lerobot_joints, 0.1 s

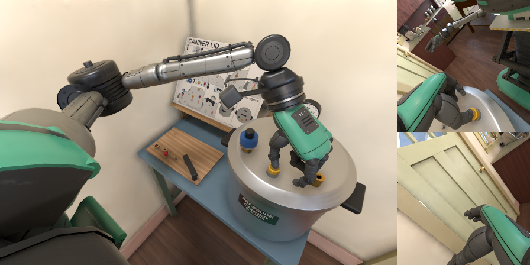R joints -35 0 41 140 31 -20 78, 363 -452 282, 96 22 -16, 23 -97 6, 96, tips 15 -12 123, 21 106 124, 4 106 125, -13 107 122, -28 104 102. L joints 86 50 -73 116 111 -74 -44, 370 54 298, 2 2 -100, 31 95 3, 20, tips 15 -22 124, 15 -71 125, 6 -43 74, -10 -40 66, -21 -39 59. Torso joints 248. Base. Head 38 38. Camera 117 53 606, 55 48 -68, 61 -79 -7
{"right_j1.pos": -35.3, "right_j2.pos": 0.3, "right_j3.pos": 41.4, "right_j4.pos": 140.4, "right_j5.pos": 31.0, "right_j6.pos": -20.1, "right_j7.pos": 78.0, "right_grip.pos": 100, "right_thumb_x.pos": 14.9, "right_thumb_y.pos": -12.0, "right_thumb_z.pos": 123.1, "right_index_x.pos": 21.1, "right_index_y.pos": 105.6, "right_index_z.pos": 124.2, "right_middle_x.pos": 3.9, "right_middle_y.pos": 106.3, "right_middle_z.pos": 125.3, "right_ring_x.pos": -12.5, "right_ring_y.pos": 106.7, "right_ring_z.pos": 121.6, "right_little_x.pos": -28.1, "right_little_y.pos": 104.4, "right_little_z.pos": 102.2, "left_j1.pos": 85.9, "left_j2.pos": 49.6, "left_j3.pos": -73.1, "left_j4.pos": 116.0, "left_j5.pos": 111.5, "left_j6.pos": -74.4, "left_j7.pos": -44.5, "left_grip.pos": 21, "left_thumb_x.pos": 15.1, "left_thumb_y.pos": -21.9, "left_thumb_z.pos": 123.8, "left_index_x.pos": 15.3, "left_index_y.pos": -71.4, "left_index_z.pos": 125.1, "left_middle_x.pos": 6.3, "left_middle_y.pos": -43.3, "left_middle_z.pos": 73.7, "left_ring_x.pos": -9.8, "left_ring_y.pos": -40.1, "left_ring_z.pos": 66.1, "left_little_x.pos": -20.9, "left_little_y.pos": -38.8, "left_little_z.pos": 59.2, "t1.pos": 248.5, "forward.pos": 0.0, "left.pos": 0.0, "turn_left.pos": 0.0, "pan.pos": 37.8, "tilt.pos": 37.9}

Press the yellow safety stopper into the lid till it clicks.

{"right_j1.pos": -35.1, "right_j2.pos": 0.3, "right_j3.pos": 41.5, "right_j4.pos": 140.5, "right_j5.pos": 30.9, "right_j6.pos": -20.4, "right_j7.pos": 78.1, "right_grip.pos": 100, "right_thumb_x.pos": 14.9, "right_thumb_y.pos": -12.0, "right_thumb_z.pos": 123.1, "right_index_x.pos": 21.1, "right_index_y.pos": 105.6, "right_index_z.pos": 124.3, "right_middle_x.pos": 3.9, "right_middle_y.pos": 106.3, "right_middle_z.pos": 125.3, "right_ring_x.pos": -12.6, "right_ring_y.pos": 106.7, "right_ring_z.pos": 121.6, "right_little_x.pos": -28.1, "right_little_y.pos": 104.3, "right_little_z.pos": 102.2, "left_j1.pos": 85.0, "left_j2.pos": 50.2, "left_j3.pos": -72.7, "left_j4.pos": 116.0, "left_j5.pos": 112.3, "left_j6.pos": -73.8, "left_j7.pos": -45.6, "left_grip.pos": 16, "left_thumb_x.pos": 15.5, "left_thumb_y.pos": -27.5, "left_thumb_z.pos": 123.3, "left_index_x.pos": 15.8, "left_index_y.pos": -65.3, "left_index_z.pos": 124.2, "left_middle_x.pos": 6.2, "left_middle_y.pos": -43.4, "left_middle_z.pos": 72.8, "left_ring_x.pos": -9.8, "left_ring_y.pos": -40.0, "left_ring_z.pos": 65.4, "left_little_x.pos": -20.8, "left_little_y.pos": -39.2, "left_little_z.pos": 58.2, "t1.pos": 247.8, "forward.pos": 0.1, "left.pos": 0.0, "turn_left.pos": 0.0, "pan.pos": 37.7, "tilt.pos": 37.9}
